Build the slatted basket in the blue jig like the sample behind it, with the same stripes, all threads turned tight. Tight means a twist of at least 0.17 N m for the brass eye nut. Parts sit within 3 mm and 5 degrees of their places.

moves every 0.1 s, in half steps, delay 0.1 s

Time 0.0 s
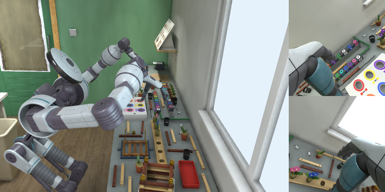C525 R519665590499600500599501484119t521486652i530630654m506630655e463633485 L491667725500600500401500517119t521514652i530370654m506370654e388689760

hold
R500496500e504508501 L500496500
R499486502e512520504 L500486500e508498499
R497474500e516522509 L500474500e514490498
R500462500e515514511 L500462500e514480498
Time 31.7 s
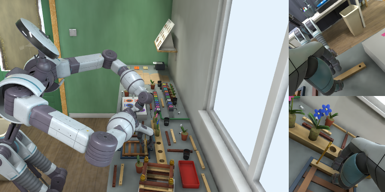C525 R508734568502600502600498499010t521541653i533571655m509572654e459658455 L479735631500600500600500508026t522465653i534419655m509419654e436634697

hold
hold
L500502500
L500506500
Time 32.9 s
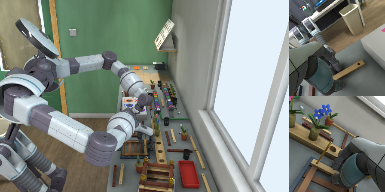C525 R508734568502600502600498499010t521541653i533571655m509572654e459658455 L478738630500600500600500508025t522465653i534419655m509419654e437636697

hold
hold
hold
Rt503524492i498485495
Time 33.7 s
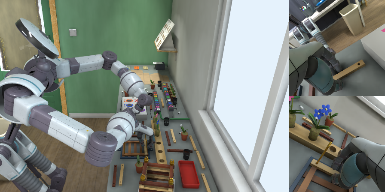C525 R508734568502600502600498498011t521540653i534571655m509572654e459658455 L478738630500600500600500508023t522464653i534421655m509420654e436636697

Ri500501500m500501500 Lt500496500i500505500m500505500
Rt500500499i500501500m500501500 Lt499496500i500506500m500505500
R500496500t500498499i500503499m500503499 Lt499498500i500506500m500505500
R500476500t500494500i500509499m500507500 Lt500496499i499503499m500501499
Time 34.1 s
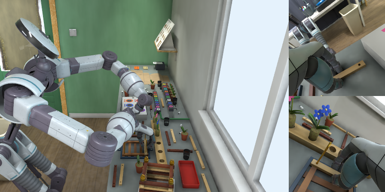C525 R508734568502600502600498498014t521538653i533573656m509574655e459657455 L479738630500600500600500508014t522461654i534427655m509426655e437636697

R504450498t500491500i500512499m500510500 Lt501486496i499505497m500504497
R516422485m501508500e500454483 Lt502478493i498509496m499508496
R525406469t500497500e496438472 Lt503476492i498511496m499510496
R539400454e487438461
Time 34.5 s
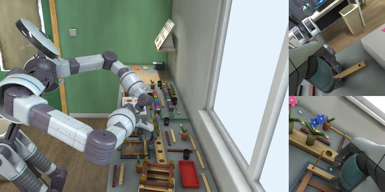C525 R509724567502600502600498498033t521530653i533584654m509583654e459653453 L479738630500600500600500508011t521459653i534428654m509427654e437636697

R548412441499498502500m500501500e480448456 L499498502i498512496m499510496
R563440427e476462455 L499478502
R571470416499498502500t500501500e471478452 L501450498
R576492409e470488456 L501420486
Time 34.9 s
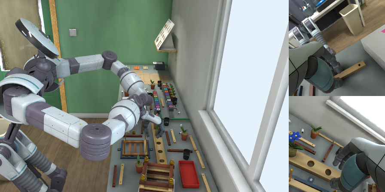C525 R520706555502600501600498499035t521530653i533585654m509585654e455641444 L478737631500600500600500508010t522459653i534428655m509427654e436635697

R577504408500498500500e469496458 L498404469
R577508408500498500500e473500466 L499404444500502500500
R578510406500498500500e478502472 L497418423
R578512406500498500500e482502477 L498430412
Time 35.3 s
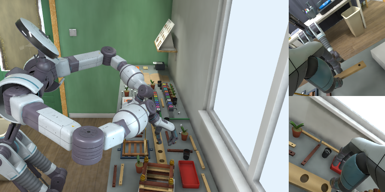C525 R536706536501600501600499501034t521531653i533585654m509585654e449640436 L478718624501600500600499507010t522459653i534429655m509428654e436627697

R578510406e484500481 L498438407
R577508408e491504491 L499448400
R576508409498498499500e497504498 L495460395499502502500
R576510409e500504500 L494476389
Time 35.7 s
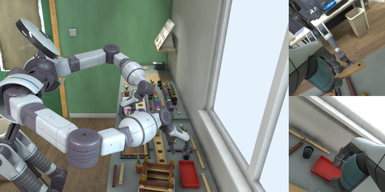C525 R554708516500600501600500502034t521531653i533585654m509585654e447640432 L478704604501600500600499507010t522459653i534429655m509428654e445621687

R577512408498498499500e505504506 L495488388
R577512408500498500500e509506511 L497496386500502500500
R577508412e514506518 L497494389498502499500
R560510428 L496496410
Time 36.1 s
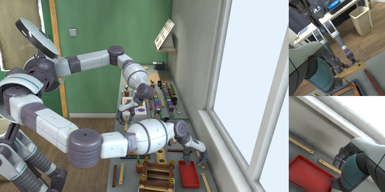C525 R571709497499600501600501504034t521531653i533585654m509585654e448640434 L478700580501600501600499505010t522459653i534429655m508428654e455619669

R544504450 L497496436
R522500477 L498498469e509502477
R506500495497498498500 Le502496494
hold
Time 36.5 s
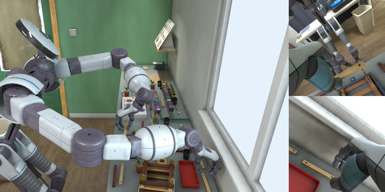C525 R581711485499600501600501504034t521531653i533585654m509585654e450642437 L477700565501600501600499505010t522459653i534429655m508428654e461620658

L499500502
L500502500
L497512500
L496522502498496499500
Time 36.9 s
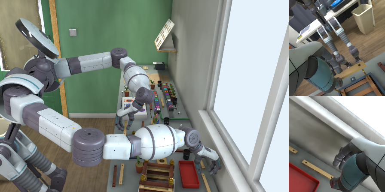C525 R581711485500600500600500505034t521531653i533585654m509585654e450642437 L477700565501600500600499505010t522459653i534429655m508428654e460619658

L496526502
L499526502
L499526502e502510497
L500524500e501508498
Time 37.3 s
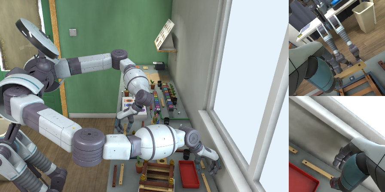C525 R581711485500600500600500505034t521531653i533585654m509585654e450642437 L476705566501600499600499507010t522459653i534429655m508428654e460623659

L501514498e501506498
Le500502500
hold
hold
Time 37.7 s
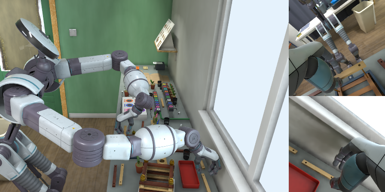C525 R581711485500600500600500505034t521531653i533585654m509585654e450642437 L477708566501600499600499507010t522459653i534429655m508428654e461624659

L500530500
L500562500e505532494
L500576500e505538489
L500572500e503538492
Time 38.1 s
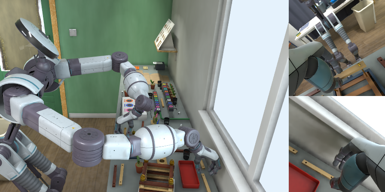C525 R581711485500600500600500505034t521531653i533585654m509585654e450642437 L476715566501600499600499507010t522459653i534429655m508428654e461628658

L500572500498500499500e502540494
L499570502e502538494
L500548500e501526496
L500526500e501512496
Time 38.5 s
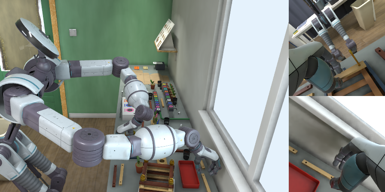C525 R581711485500600500600500505034t521531653i533585654m509585654e450642437 L477730566501600499600499506010t522459653i534429655m508428654e462636656

hold
R500500500
hold
L500502500
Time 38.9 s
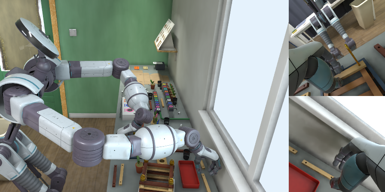C525 R581711485500600500600500505034t521531653i533585654m509585654e450642437 L477734566502600499600498506010t522459653i534429655m508428654e462638656

hold
hold
R522550501502502501500
R540602502
R539632504e529562558
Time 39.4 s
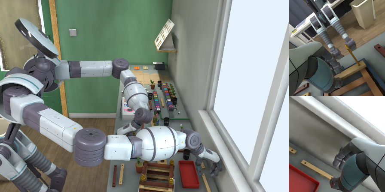C525 R583717485499600501600501505034t521531653i533585654m509585654e451644439 L476733566502600499600498506010t522459653i534429655m508428654e462638656

R527620500e522554548
R511582498e510538530
R501542498
R501514498
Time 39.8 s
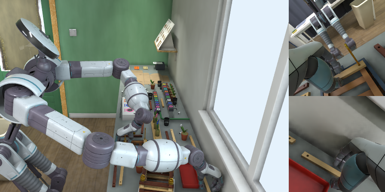C525 R588738486499600501600501504034t521531653i533585654m509585654e456655450 L477734566502600499600498506010t522459653i534429655m508428654e462638656

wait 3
Rt501500500
hold
R500502500
hold
hold
R500504503t500503500i500498500m500497500 L500500500t502488497i499506498m500505498
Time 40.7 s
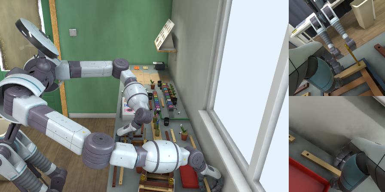C525 R588739485499600501600501504034t521531653i533585654m509585654e456656450 L476734566502600499600498506010t522459653i534429655m508428654e462638656

Rt500504500i500496500m500495500 Lt500499500i500501500m500501500
Lt500501500i500499500m500499500
Rt501505500i500496500m500495500
Ri500496500m500495500 Lt500500499i500499500m500499500
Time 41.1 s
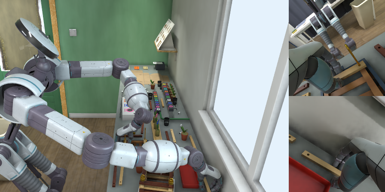C525 R588739486499600501600501504027t521533653i533582654m509581654e457656450 L476733566502600499600498506014t521461654i534427655m509426655e462638656

Rt501505500i500496500m500495500 L503496500t500500499i500499500m500499500
Rt500505500i500496500m500495500 L502476501t500504500i500494500m500495500
Rt500505500i500496500m500495500 L500452503500496500500t500507500i500491500m500493500e496472512
Rt500506500i500496500m500495500 L502430514500486500500t500505500i500493500e488458533
